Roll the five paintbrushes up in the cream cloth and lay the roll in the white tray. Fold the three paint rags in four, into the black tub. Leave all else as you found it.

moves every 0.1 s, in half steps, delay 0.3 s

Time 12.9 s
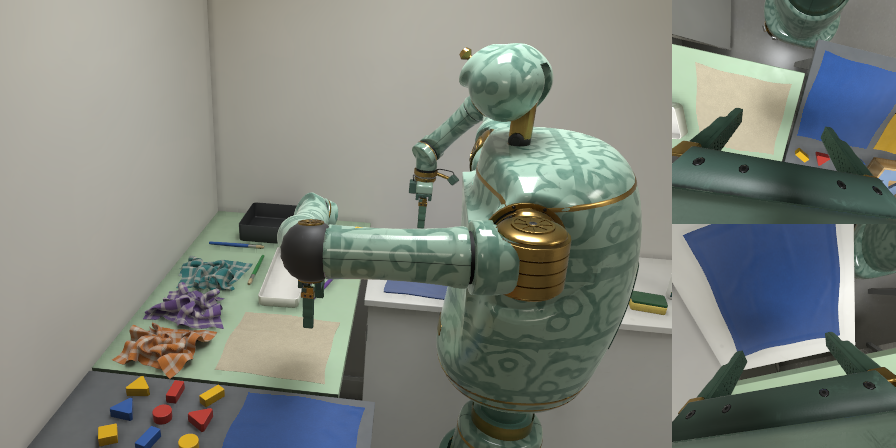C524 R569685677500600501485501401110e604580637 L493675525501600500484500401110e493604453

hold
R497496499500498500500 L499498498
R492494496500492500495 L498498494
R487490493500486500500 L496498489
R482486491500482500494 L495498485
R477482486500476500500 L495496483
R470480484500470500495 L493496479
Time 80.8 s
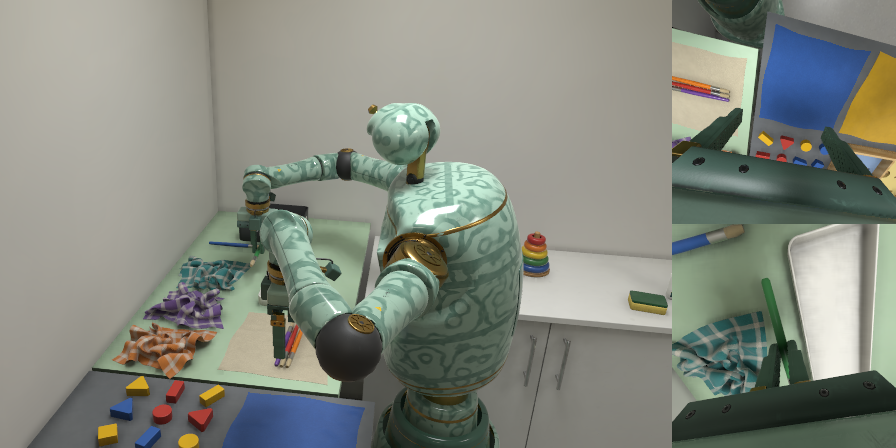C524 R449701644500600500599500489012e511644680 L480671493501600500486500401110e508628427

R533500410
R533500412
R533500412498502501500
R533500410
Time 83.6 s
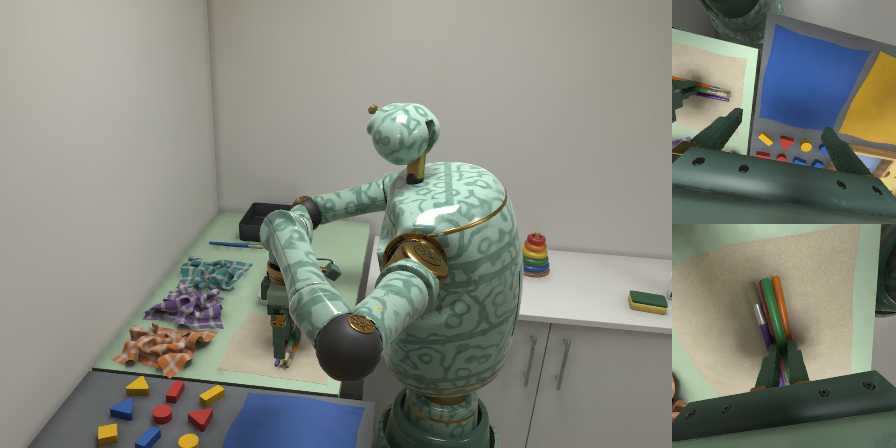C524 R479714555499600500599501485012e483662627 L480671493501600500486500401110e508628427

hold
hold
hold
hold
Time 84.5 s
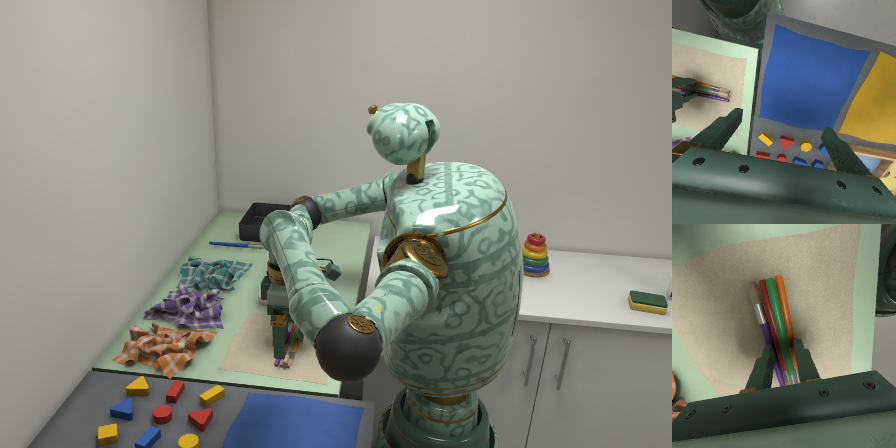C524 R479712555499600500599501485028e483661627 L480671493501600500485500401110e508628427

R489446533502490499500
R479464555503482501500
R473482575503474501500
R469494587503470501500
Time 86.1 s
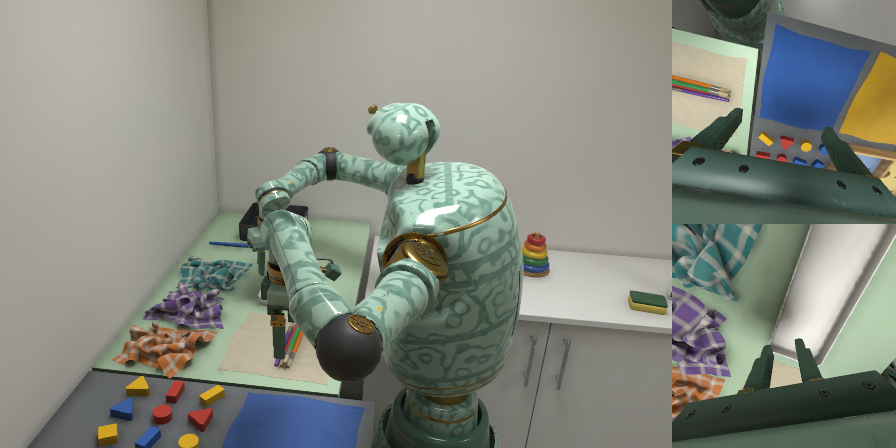C524 R458698611493600504587504550031e498640669 L480671493501600500485500401110e508628426

R466498591503468503500
R467500590505470503500
R467498590505470503500
R467498590503470503500
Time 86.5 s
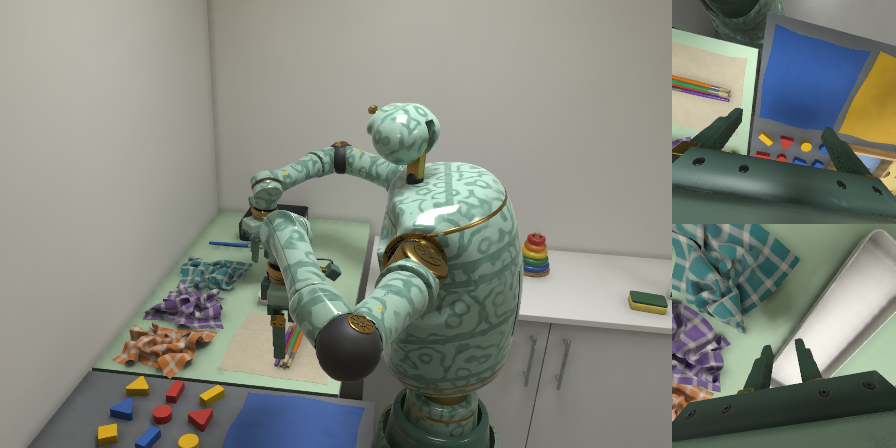C524 R451698630491600504573504568031e506638677 L480671493501600500486500401110e508628426

R467498588503470503503
R467498588503468503500
R467498588505468503500
R467498590505468503500
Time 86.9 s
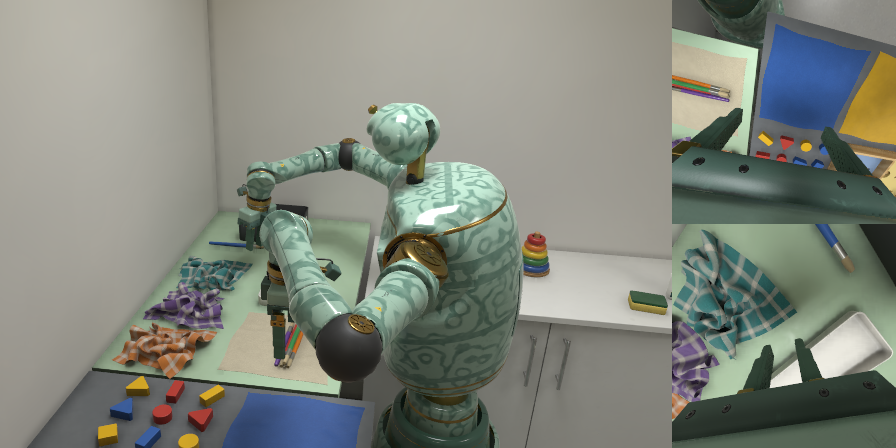C524 R444698649488599504556503583031e512637681 L480671493501600500485500401110e508628426

R467500588503470503500
R467500588503470503500
R466502584505470503500
R468514573505472503500
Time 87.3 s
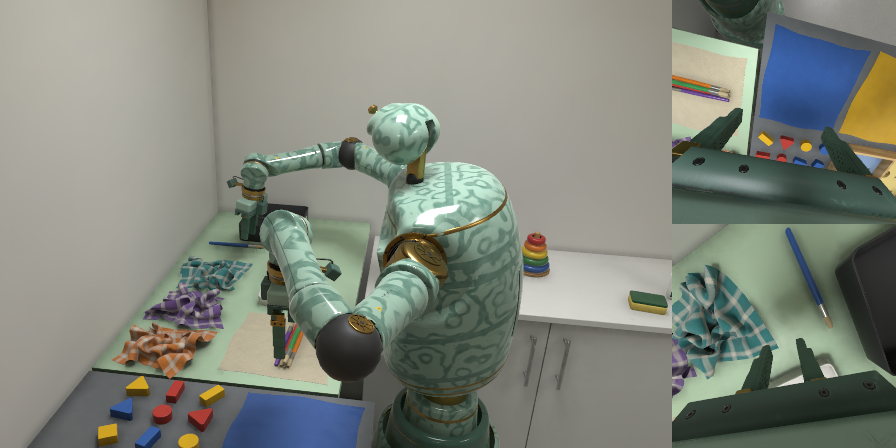C524 R437698667486599503536502593034e514636683 L480671493500600500485500401110e508628426

R472530557503478503500
R480544536501488502500
R484550516
R489544504
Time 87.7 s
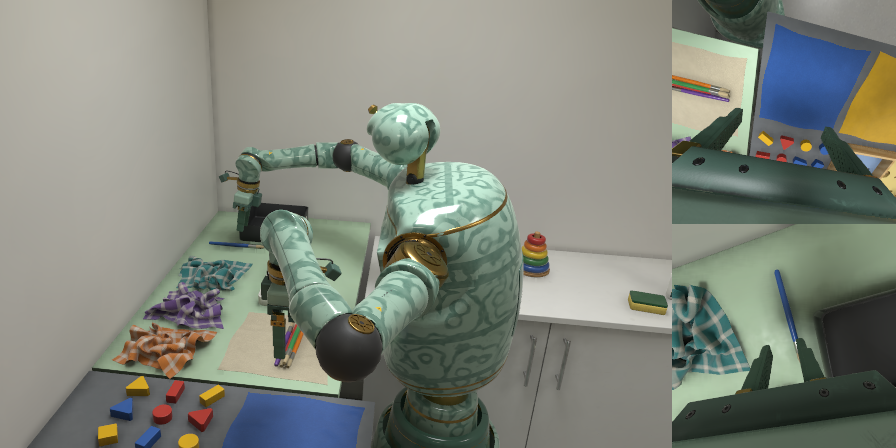C524 R429701686484599502514500599034e510639680 L480671493500600500486500401110e508628426

R492534500
R497518499
hold
hold
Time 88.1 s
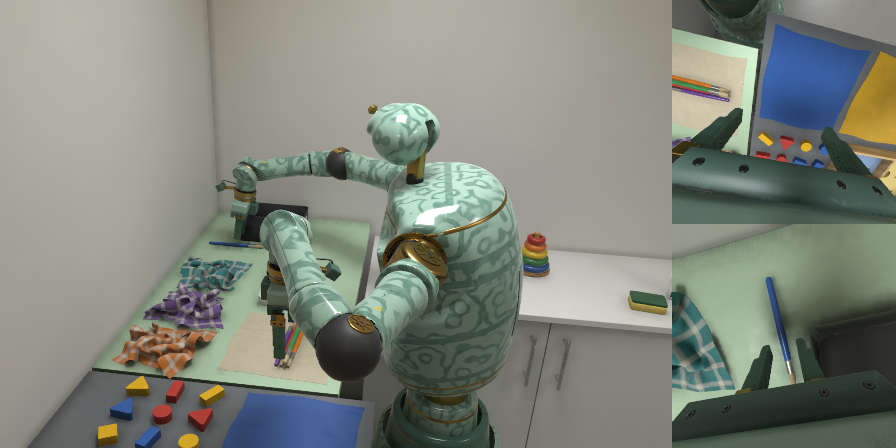C524 R427710688484599502512500599034e506643677 L480671493501600500485500401110e508628427

hold
R497500499500500500495
R496504499
R494506500500500500495
R492508500500500500495
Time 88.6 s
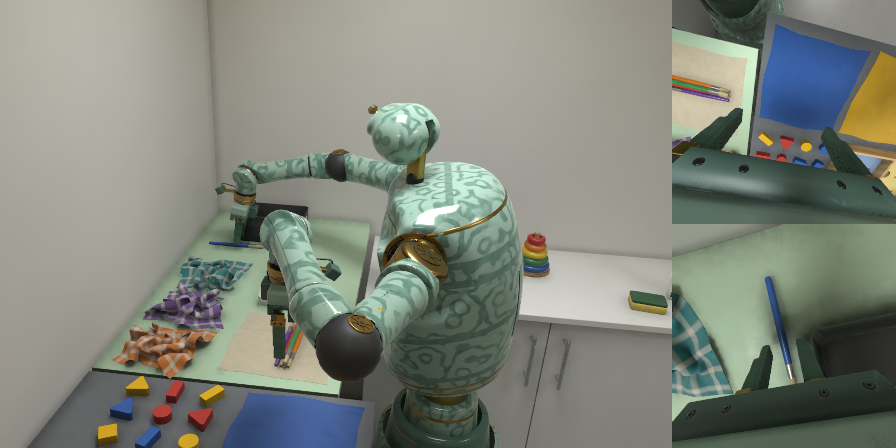C524 R427711688483599502512500599034e506644676 L480671493501600500485500401110e508628427

R491506499
R494506500
R496506499
R498508501
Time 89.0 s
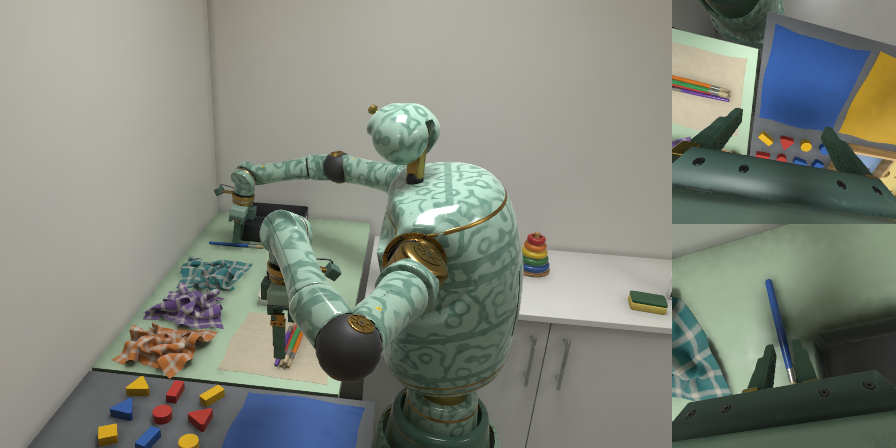C524 R425713688483599502512500599024e504645675 L480671493501600500485500401110e508628427

R500508500
R500508500
R500508500
R500508500
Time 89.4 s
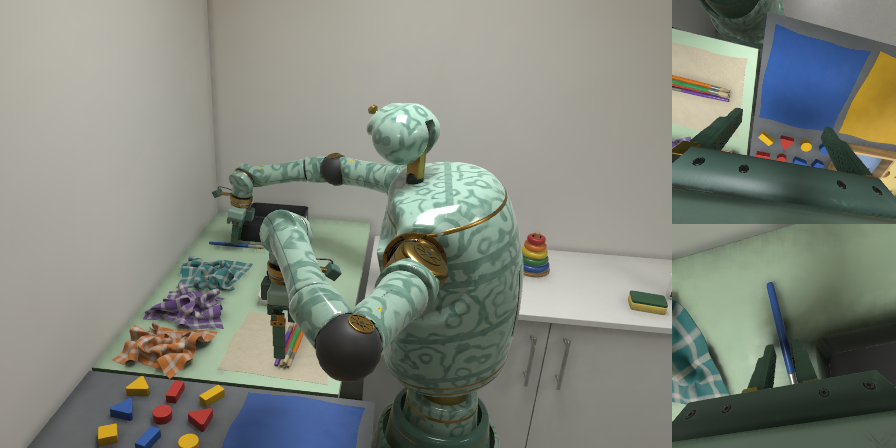C524 R424715688484599502512500599024e502646673 L480671493501600500485500401110e508628427

R500508500
R502508499
R502508499
R502508499
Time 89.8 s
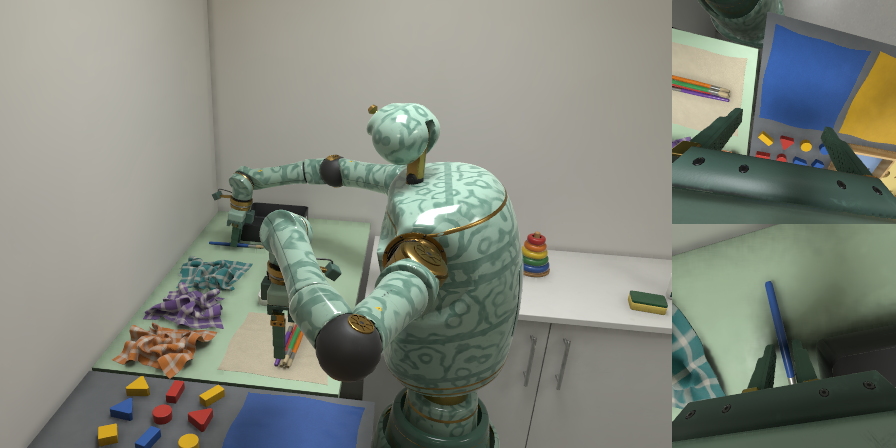C524 R424716688483599502512500599024e502647672 L480671493501600500485500401110e508628427

R500510500
R500512500
R500498500
hold
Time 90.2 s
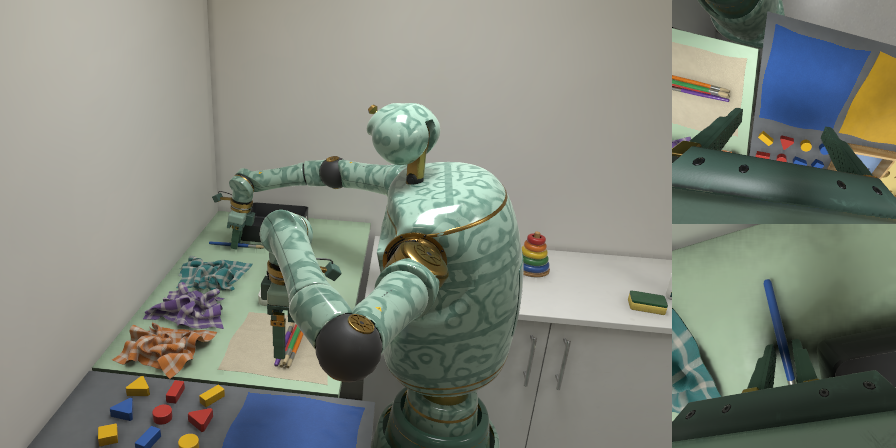C524 R424718688483599502512500599024e502648672 L480671493501600500485500401110e508628427

hold
hold
hold
hold
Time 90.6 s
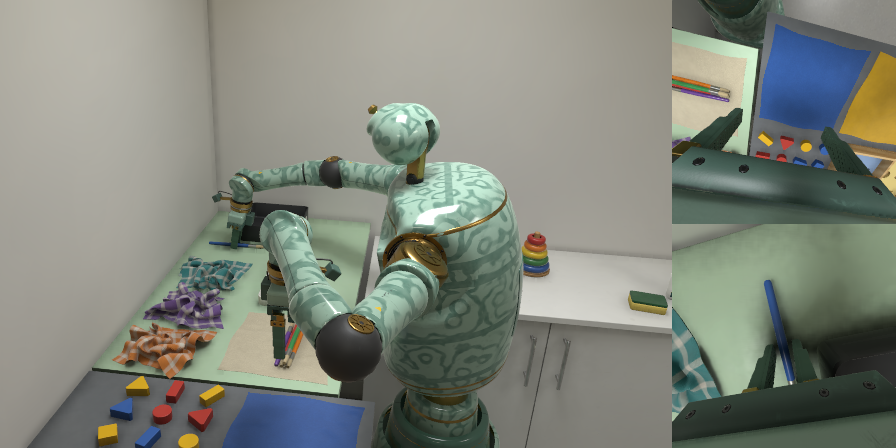C524 R424718688484599502512500599024e502648672 L480671493501600500486500401110e508628427

R502500499500500500495
R502498499
R500498500500500500495
R500498500
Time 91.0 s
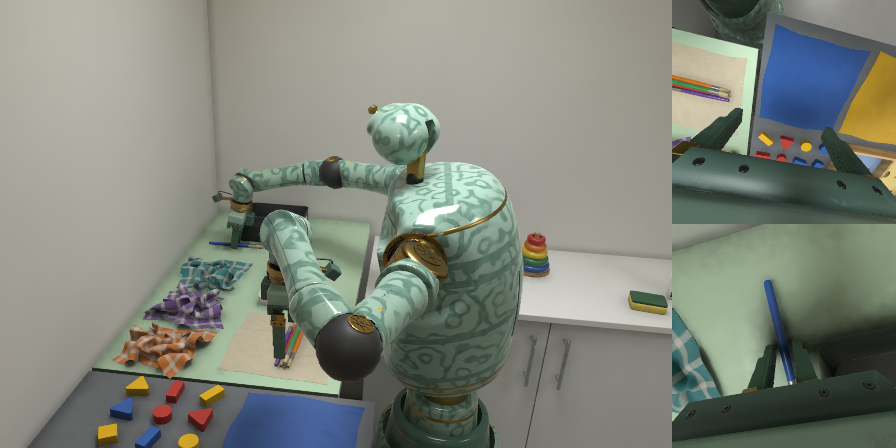C524 R424718688483599502512500599021e502648672 L480671493501600500486500401110e508628427

R500498500500500500496
R502498499
R502498499500500500497
hold
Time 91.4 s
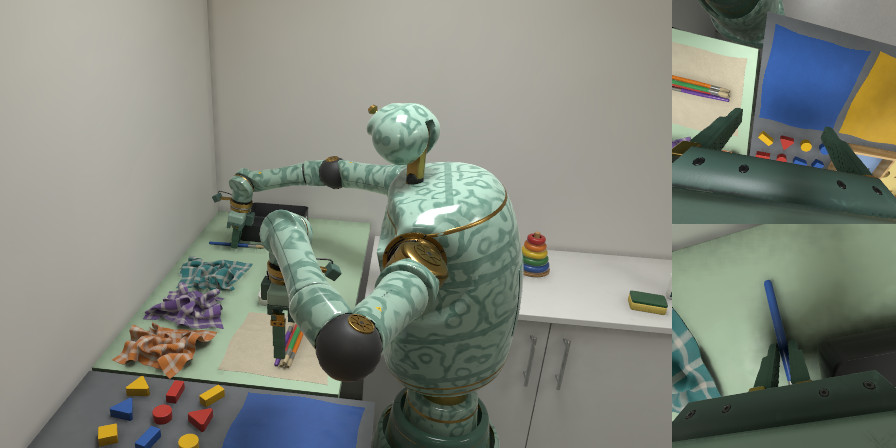C524 R424718688484599502512500599014e502648672 L480671493501600500485500401110e508628427

R500498500500500500497
R500498500500500500497
R500498500500500500497
R502500499501500502497
R502500499501500502497
R502500499500500500497
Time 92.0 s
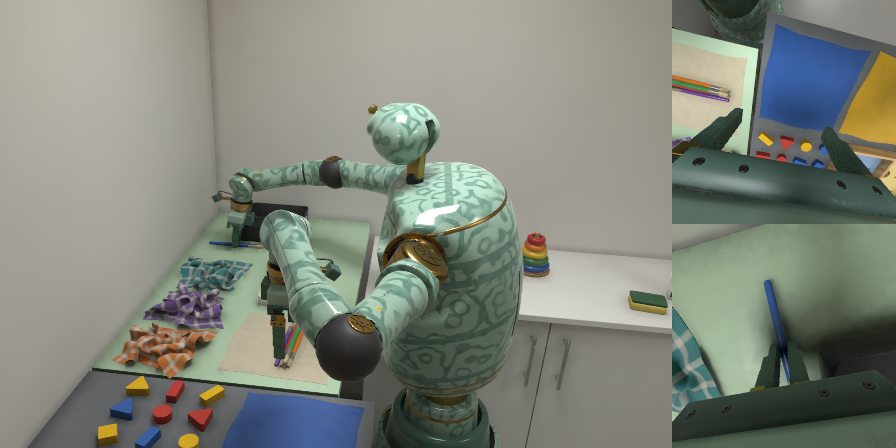C524 R424718688484599502512500599012e502648672 L480671493501600500485500401110e508628427

R500492500500500500505
R501478497
R503460497
R503446497
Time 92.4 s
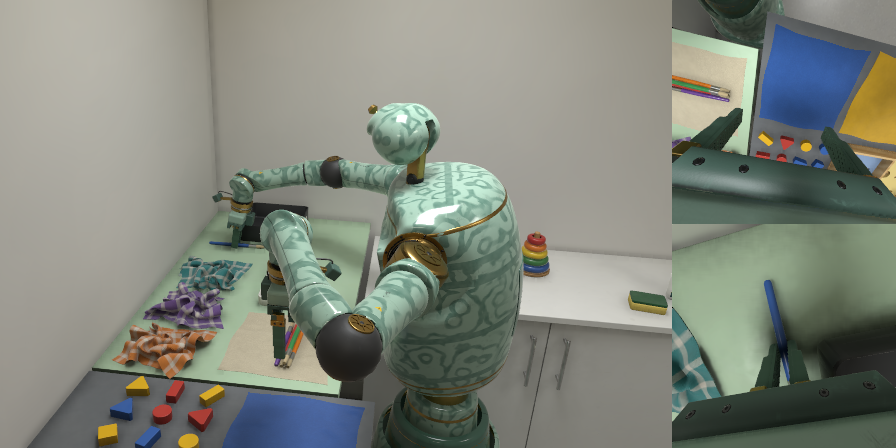C524 R424718688483599502512500599012e502648672 L480671493501600500486500401110e508628427

R505432494
R507418489
R513424475499504498500
R520444456499514498500
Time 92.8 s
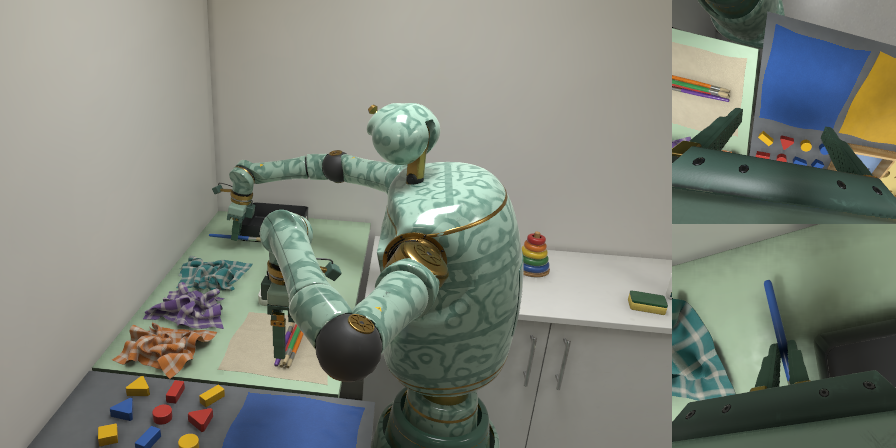C524 R424707687483598502512500599012e504642675 L480671493501600500486500401110e508628427

R524470438499522498500
R530488423500528500500
R536498413500532500500
R538502408499534498500
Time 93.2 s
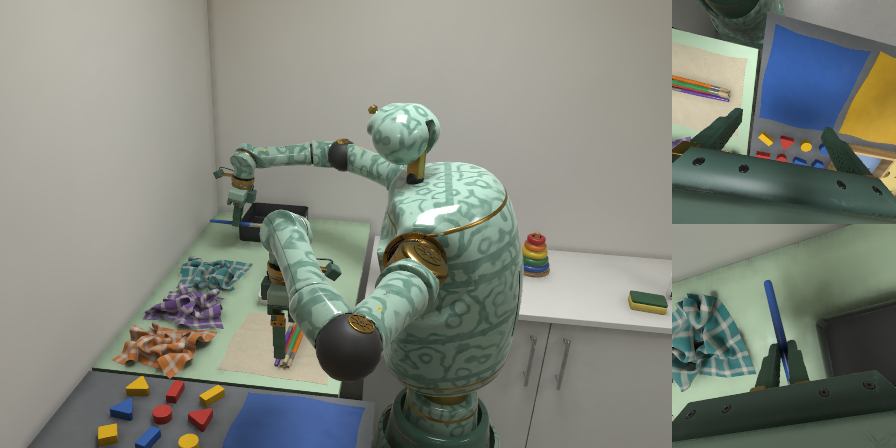C524 R427696680483599503519500598012e507636678 L480671493501600500486500401110e508628427

R536502409499532498500
R536502409499532498500
R536502409498532501500
R536504409498534501500
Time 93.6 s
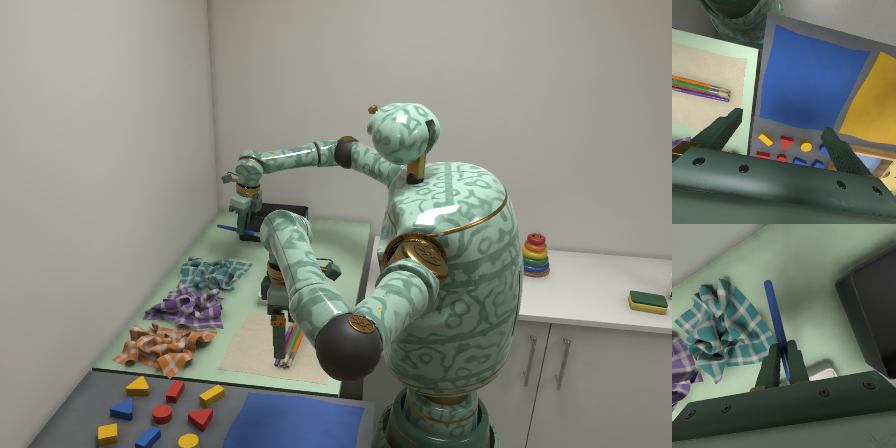C524 R434695662485599508541499591012e511635681 L480671493501600500486500401110e508628427

R536504409499532498500
R536502409499532498500
R536502409500532500500
R538502408500532500500
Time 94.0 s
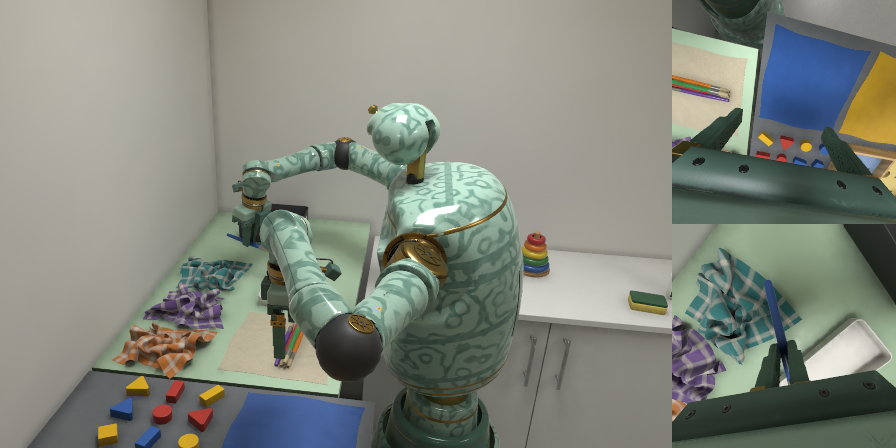C524 R442696644486598511561500579012e509635679 L480671493501600500485500401110e508628427

R536502409500532500500
R536502409497534499500
R536502409497532499500
R536502409500532500500
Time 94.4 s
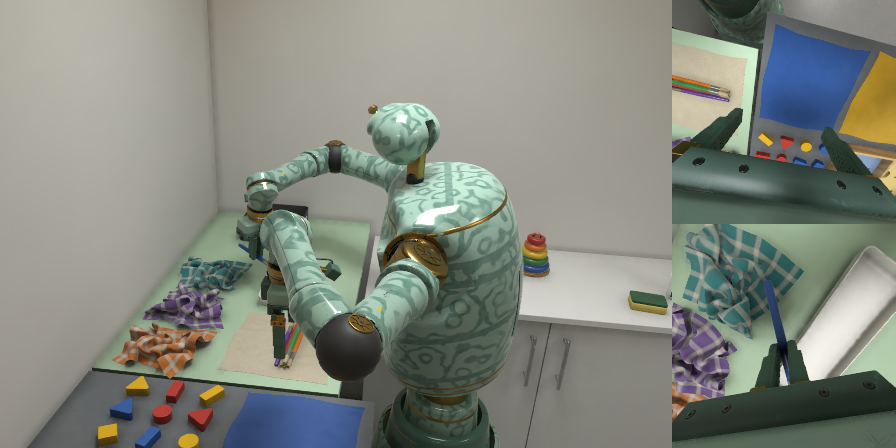C524 R449696624489598514578500563012e502636673 L480671493501600500485500401110e508628427

R538502408500532500500
R538502408500534500500
R537502411500532500500
R537502411500532500500
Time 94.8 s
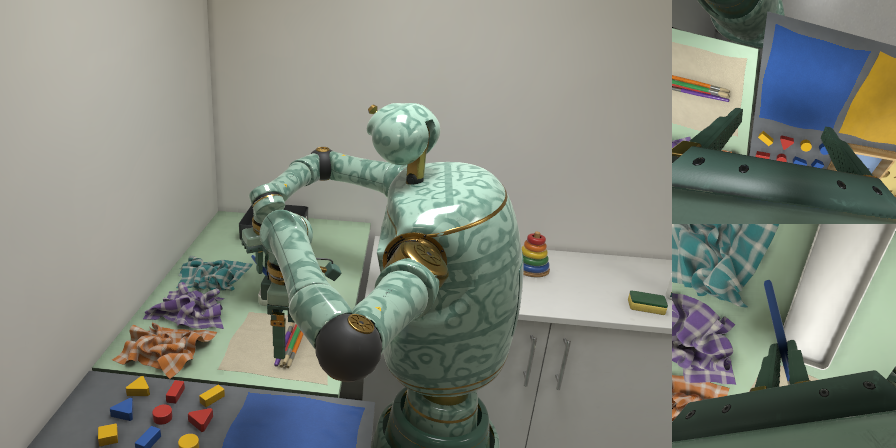C524 R456697605493598516591500542012e493638663 L480671493501600500485500401110e508628427

R538502408498532501500
R536502409498532501500
R536502409497532499500
R536502409499532498500
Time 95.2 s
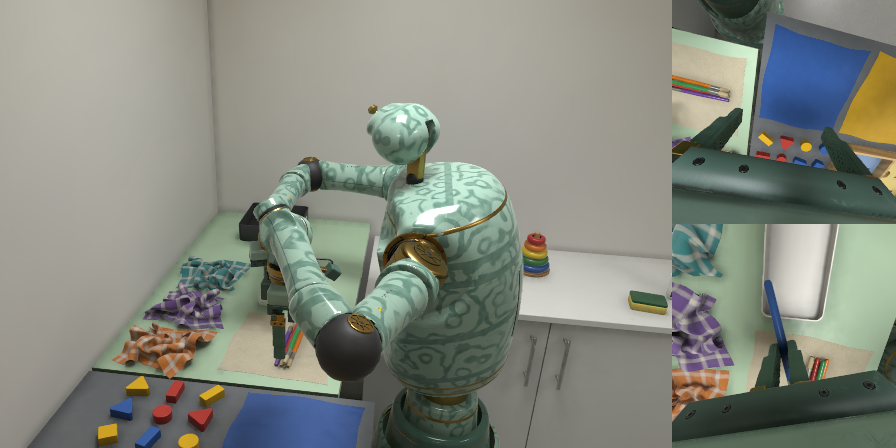C524 R464697586497598517598500520012e485642648 L480671493501600500485500401110e508628427

R534512416500530500500
R530524428498526501500
R522538445498518501500
R514548466
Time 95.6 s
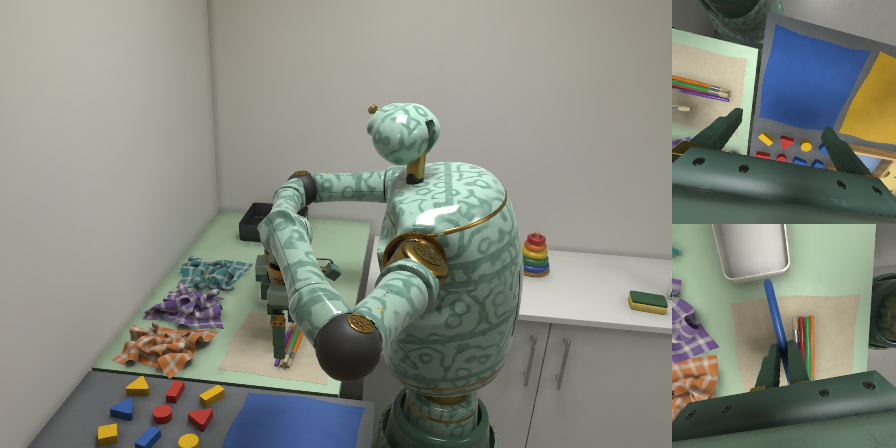C524 R472698567501598518600499496012e480646631 L480671493501600500485500401110e508628427

R507550483
R505542490
R503526495
R501510497
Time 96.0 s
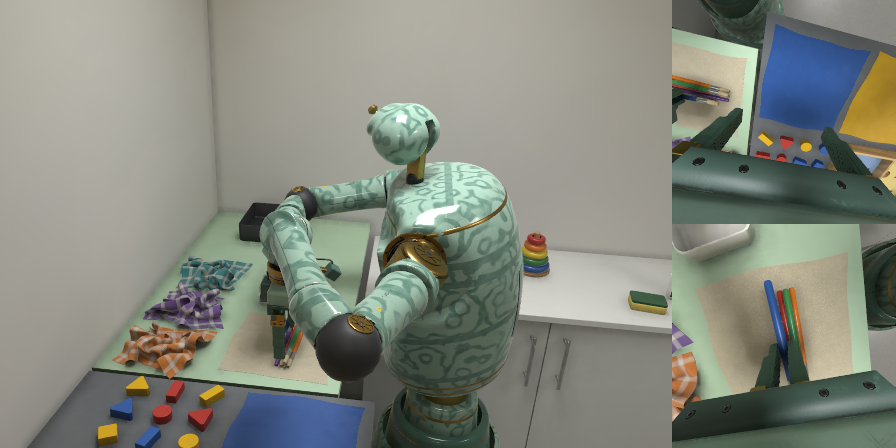C524 R476707557503598517599499486012e480653619 L480671493501600500485500401110e508628427

hold
hold
R500502500
R498504501500500500516
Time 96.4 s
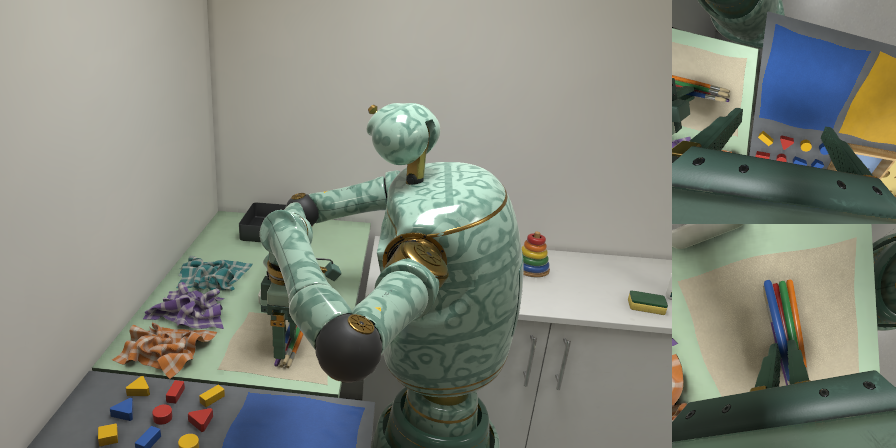C524 R476712556503599517599500486012e481657618 L480671493501600500485500401110e508628427

hold
hold
hold
hold
hold
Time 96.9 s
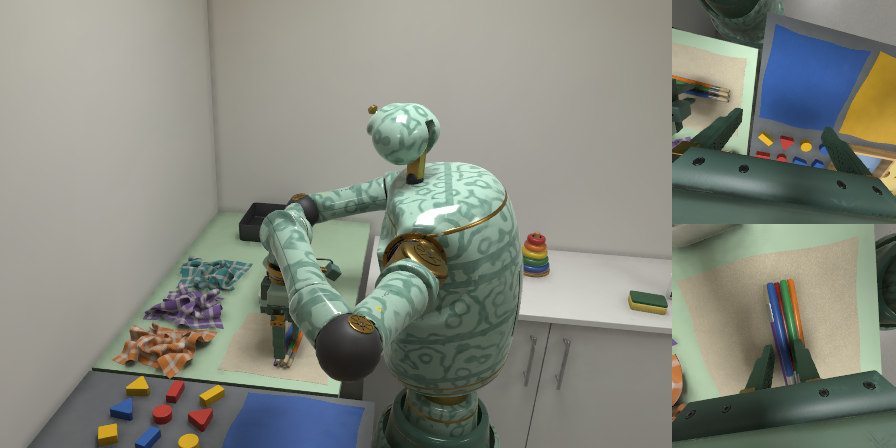C524 R476712556503599517599500486028e481657618 L480671493501600500486500401110e508628427

R500496500 L501500502500490500500
R500494500498500501500 L499502504500480500495
R502490499496500501500 L496504508500468500500
R502488499494502502500 L495506510500458500491
R500484500494502502500 L493508513500446500500
R501482502494500500500 L492510515500438500486
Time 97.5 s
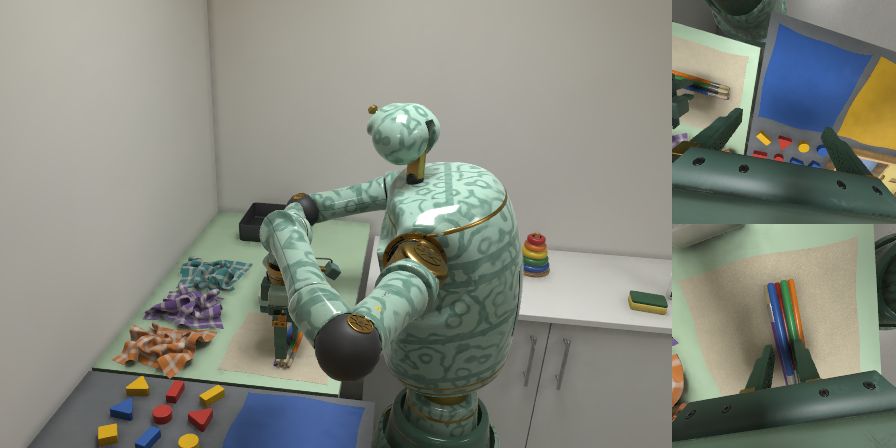C524 R475712556503599516599500486028e481657618 L480671493501600500492500400110e507628427

R501480502494500500500 L491510518500434500500
R500480500492500502500 L491510518501432502495
R500480500492500502500 L492510515501432502500
R502480499492500500500 L492510515500432500495
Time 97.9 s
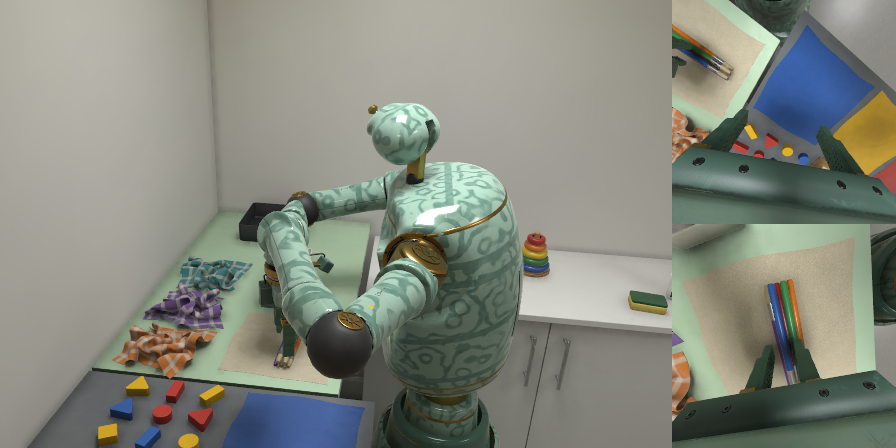C524 R475709556502599512599500485028e481657621 L479673496501600500529500404096e504628428

R502482499494500500500 L493508517500432500500
R500482500494500502503 L493510517500432500495
R501480502492500502500 L492510515501432502500e485496511
R501480504492502500500 L493510517501432502497e484500509
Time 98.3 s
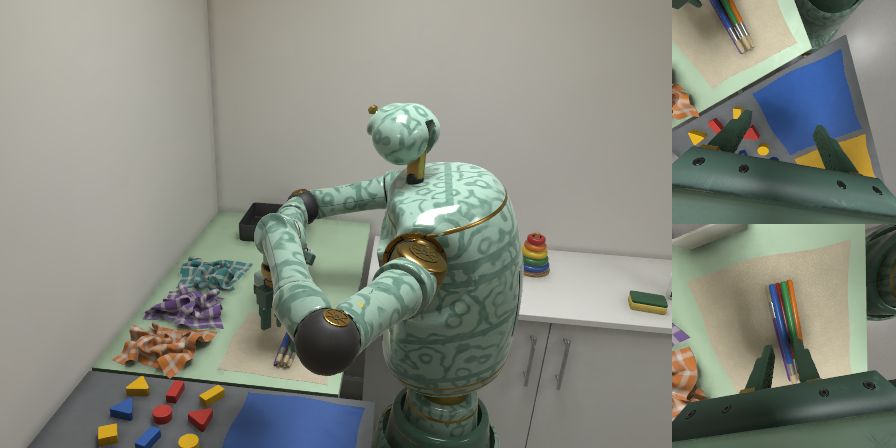C524 R476705556501600507599500485028e481656624 L477675499500600500571499430086e500628431

R503486510 L494510521501432502500e479506513
R503492518498500501500 L495512525502432499497e476510516
R504494526 L494512527502434499500e474506519
R506496532498500501503 L497514530500432500496
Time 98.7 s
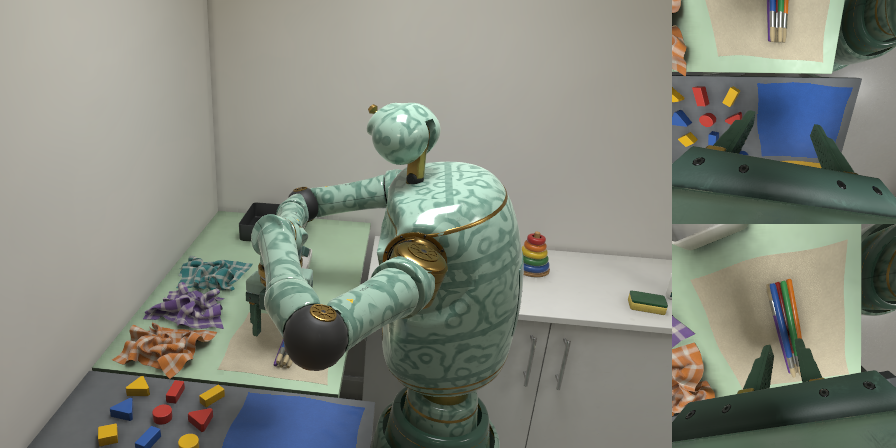C524 R475701556500600501599500485031e481656626 L475678503500600500596500472078e495628433

R508500533 L499514532501432502500
R506500534 L499514530501432502497
R506500534 L497514530500432500500
R507500536502500499503 L497514530500432500497
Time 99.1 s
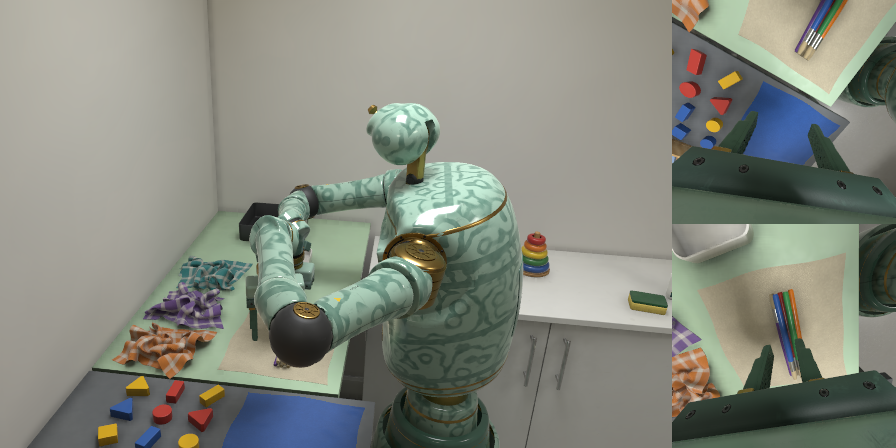C524 R476699561500600500599500485034e482656632 L474681508501600500598499521071e490630437

R507500536 L497512530501432502500
R506498534 L499514530501432502497
R506498534 L499514532502432499500
R506500534500500500503 L498514532502432499497
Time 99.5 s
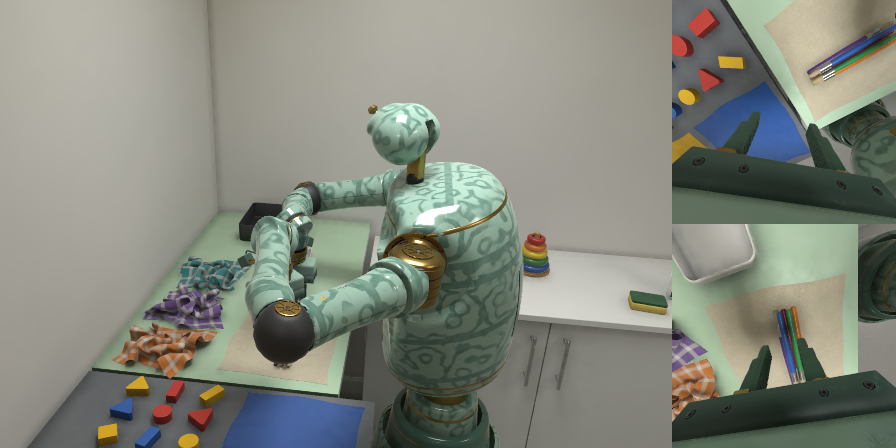C524 R478700568500600500599500485037e484656639 L473684515500600500576500565065e483633443

R505500530 L499514530500432500500
R504500526 L499516530501434502497
R505500522 L501516531501434502500
R503502518 L502516533500432500497
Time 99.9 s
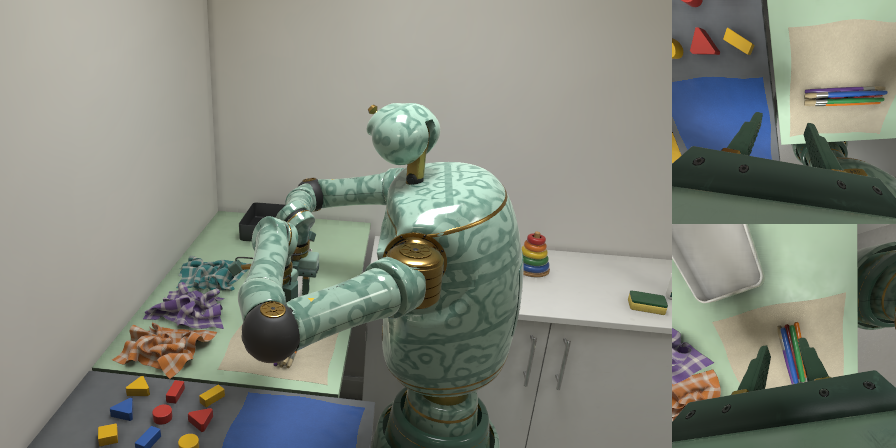C524 R479700576500600500599500485040e486656646 L473687521501600500536500593059e478638449

R503502516 L504518532500432500500
R502500514 L504518532500432500496
R504500513 L504518532503432501500
R504500513 L504518532501432502497
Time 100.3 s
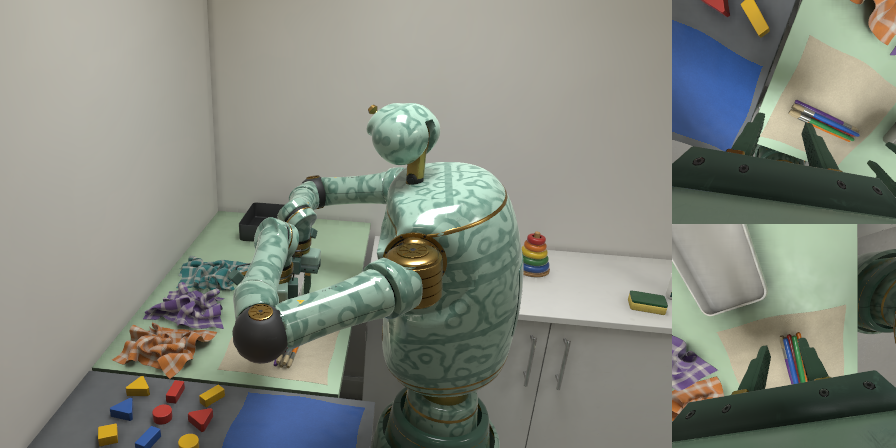C524 R479700580500600500599500485040e488656651 L472691528500600500487500599053e473643456

R502502514 L504518532500432500500
R502502514 L504516534500432500497
R502502514 L504518532501432502500
R504500513 L503518530501434502500
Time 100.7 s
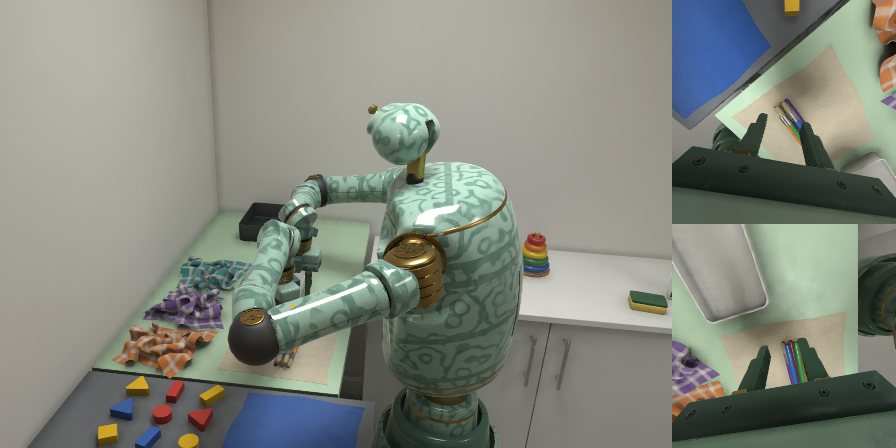C524 R480700584500600500599500485040e490656654 L473695536500600500437500577046e469651465

R504500513 L503516529502442499500e494516527
R503500510 L503512524502452499497e495506523
R500500508 L503508518500464500500
L502506512500474500500
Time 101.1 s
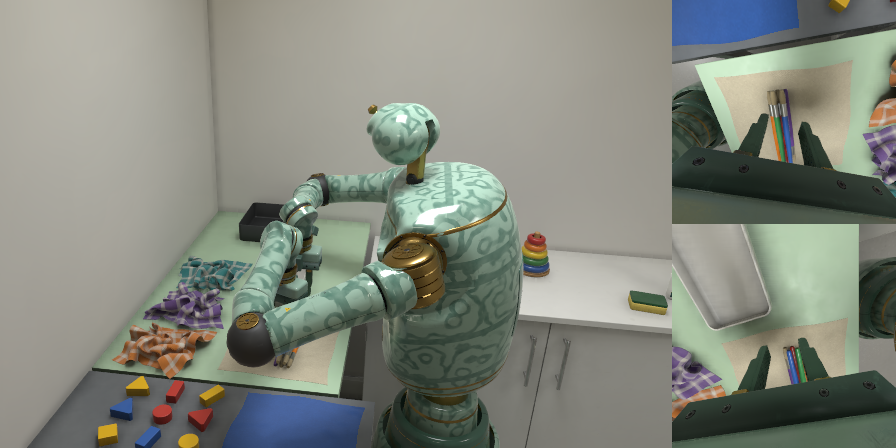C524 R480701586500600500599500485040e491656656 L474698542500600500410500544043e468657470

hold
L501500502501496502500
hold
R503500501
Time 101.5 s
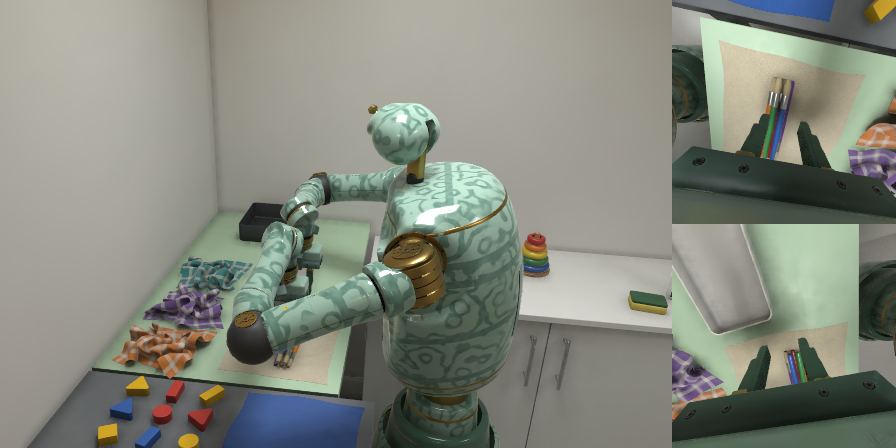C524 R480701588500600500599500485040e493656658 L474701546500600500401500517040e467658474

L502500499 B499500500
B492504500
R502498499 B479510500
B466516500
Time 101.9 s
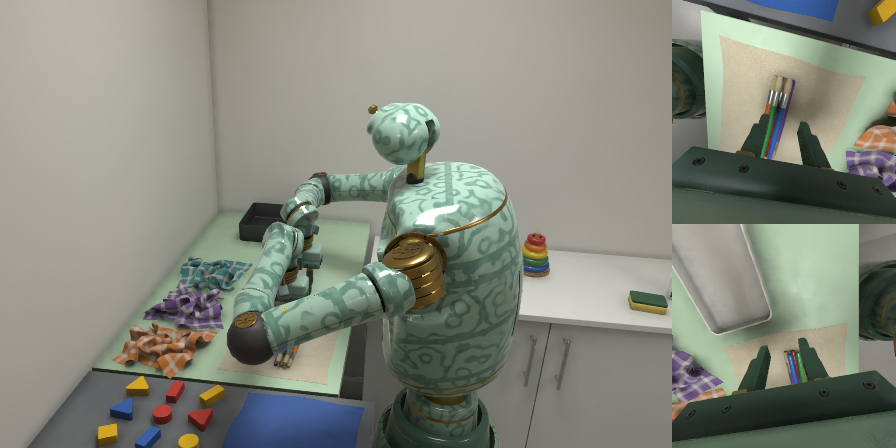C524 R480701588500600500599500485040e493656658 L474701546499600500401500515040e467659475

B457520499
B456521499
B461519500
B471514500
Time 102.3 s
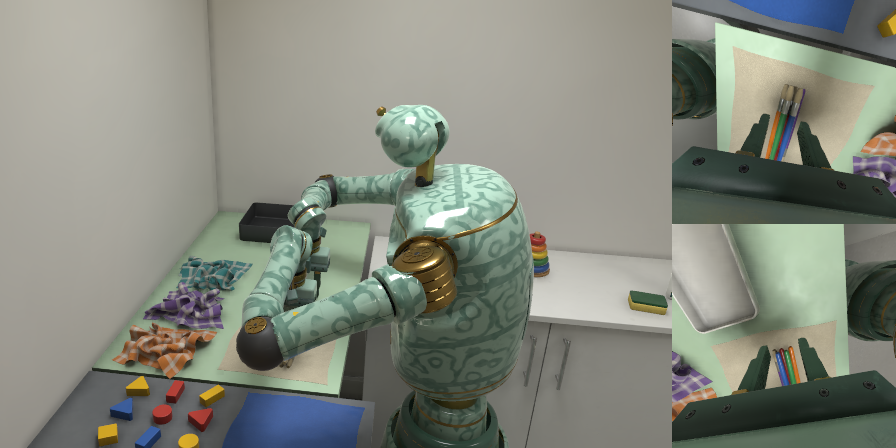C524 R488701583500600500599500485040e500656653 L481701541500600500401500515040e475659470

R498500501 B485507500
hold
L495500504499500498500
hold
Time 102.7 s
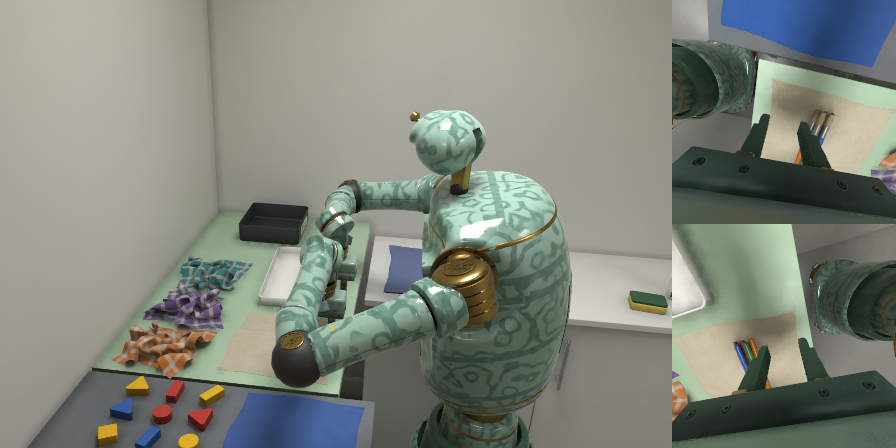C524 R503701573500600500599500485040e515656644 L496701531499600500401499515040e489659460

hold
hold
hold
hold
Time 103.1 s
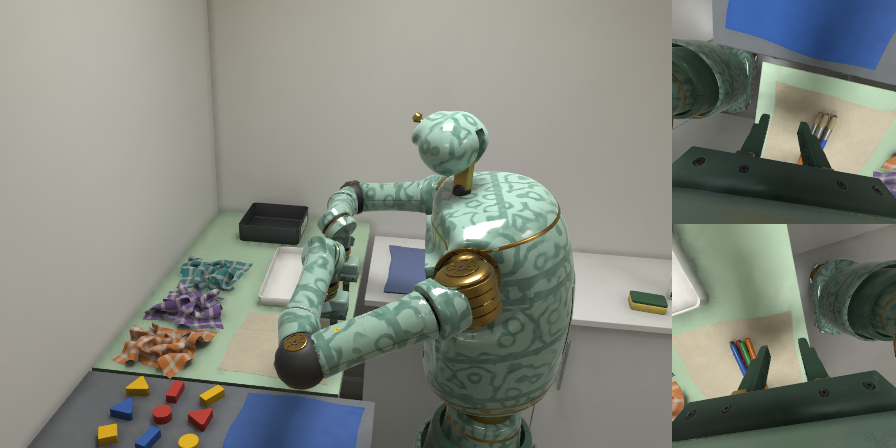C524 R503701573500600500599500485040e516656643 L497701531500600500401500515040e490659459

hold
R500506500 L500506500
R498514501500500500497 L500514500500500500497
R498524501 L497524499
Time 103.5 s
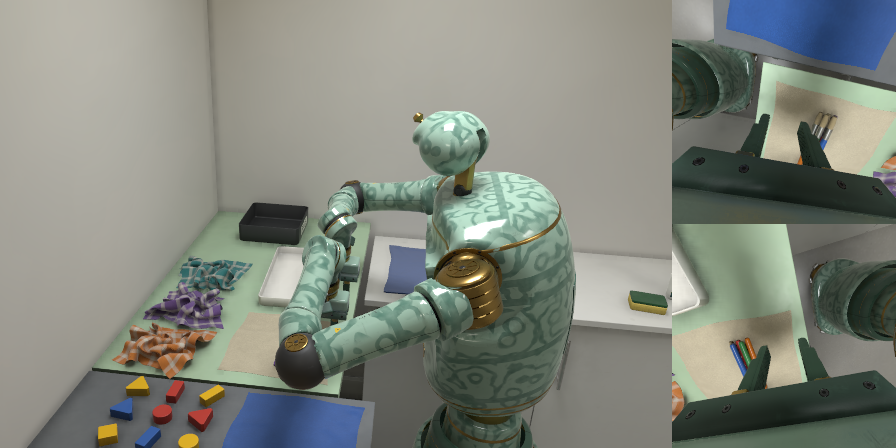C524 R503701573500600500599500485040e516656643 L497701531500600500401500515040e490659459

R497532499500500500496 L496532499500500500496
R497540499 L496540501
R496544499 L496546501
R496542501 L496544499e507516496
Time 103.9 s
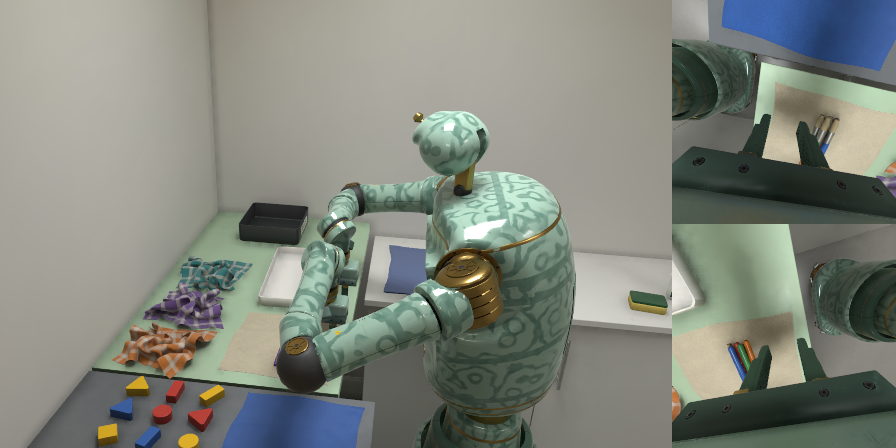C524 R503706573500600500599500484033e516658643 L496706531500600500401500515033e491661459

R496536499500498500497 L496536499501500502497
R498526501 L497526499
R498518501 L500518500
L500510500
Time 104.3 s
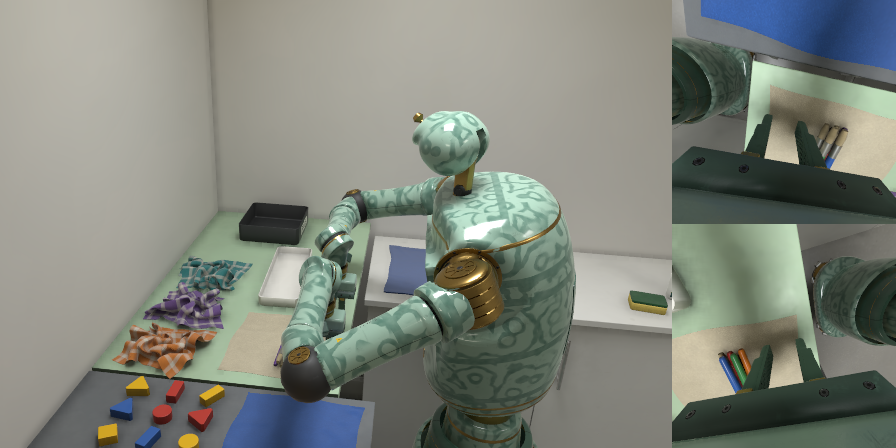C524 R502714573500600500599500485030e518662643 L495714531500600500401500515030e492665459

R500502500
hold
hold
hold
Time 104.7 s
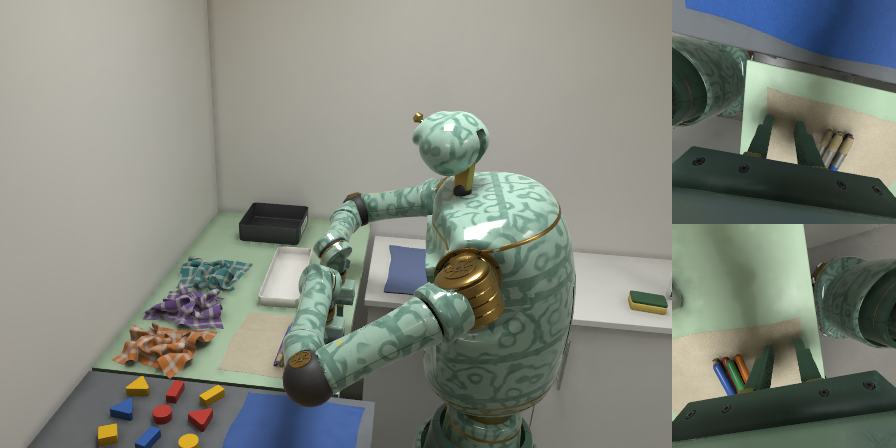C524 R501717573500600500599500485030e518665643 L495717531500600500401500515030e493667458

hold
L502498499
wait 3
R502500499
R502502499 L500500500
R502504499 L500502500
R500504500 L502504499
R500504500 L502504499
R500504500 L500504500
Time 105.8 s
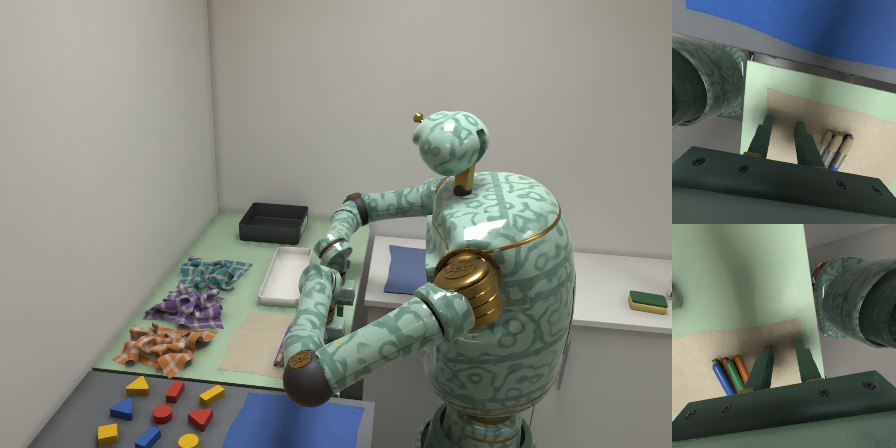C524 R501717573500600500599500485030e518665643 L495717531499600500401499515030e493667458

R502504499 L500504500
R502504499
L502502499
L500502500
